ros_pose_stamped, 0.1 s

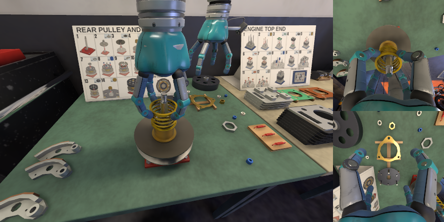R 533 -215 154, 0 0 -100, -70 72 0, 118, tips 0 -66 123, 65 0 123, 0 65 123, -65 0 123. L 345 -38 137, -1 0 -100, 48 -88 0, 51, tips 0 32 123, 32 0 123, 0 -33 123, -33 0 123. Base. Head -9 38. Camera 162 -14 270, 78 -13 -62, -16 -99 0
right_pose: {position: {x: 0.5328, y: -0.2145, z: 0.1541}, orientation: {x: -0.377, y: 0.926, z: -0.002, w: 0.002}}
right_gripper: {position: 0.1182}
right_thumb: {thumb_x: 0.0000, thumb_y: -0.0661, thumb_z: 0.1233}
right_index: {index_x: 0.0655, index_y: 0.0000, index_z: 0.1232}
right_middle: {middle_x: 0.0000, middle_y: 0.0655, middle_z: 0.1232}
right_ring: {ring_x: -0.0655, ring_y: 0.0000, ring_z: 0.1232}
left_pose: {position: {x: 0.3455, y: -0.0383, z: 0.1374}, orientation: {x: 0.968, y: 0.249, z: -0.004, w: 0.001}}
left_gripper: {position: 0.0513}
left_thumb: {thumb_x: 0.0000, thumb_y: 0.0318, thumb_z: 0.1231}
left_index: {index_x: 0.0322, index_y: 0.0000, index_z: 0.1226}
left_middle: {middle_x: 0.0000, middle_y: -0.0329, middle_z: 0.1229}
left_ring: {ring_x: -0.0326, ring_y: 0.0000, ring_z: 0.1229}
base: {forward: 0.0000, left: 0.0000, turn_left: 0.000}
head: {pan: -0.163, tilt: 0.664}

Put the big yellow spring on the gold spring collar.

right_pose: {position: {x: 0.5329, y: -0.2146, z: 0.1541}, orientation: {x: -0.377, y: 0.926, z: -0.001, w: 0.002}}
right_gripper: {position: 0.1179}
right_thumb: {thumb_x: 0.0000, thumb_y: -0.0660, thumb_z: 0.1233}
right_index: {index_x: 0.0658, index_y: 0.0000, index_z: 0.1231}
right_middle: {middle_x: 0.0000, middle_y: 0.0659, middle_z: 0.1231}
right_ring: {ring_x: -0.0658, ring_y: 0.0000, ring_z: 0.1231}
left_pose: {position: {x: 0.3450, y: -0.0381, z: 0.1339}, orientation: {x: 0.968, y: 0.249, z: -0.005, w: 0.001}}
left_gripper: {position: 0.0366}
left_thumb: {thumb_x: 0.0000, thumb_y: 0.0170, thumb_z: 0.1182}
left_index: {index_x: 0.0133, index_y: 0.0000, index_z: 0.1159}
left_middle: {middle_x: 0.0000, middle_y: -0.0128, middle_z: 0.1161}
left_ring: {ring_x: -0.0131, ring_y: 0.0000, ring_z: 0.1160}
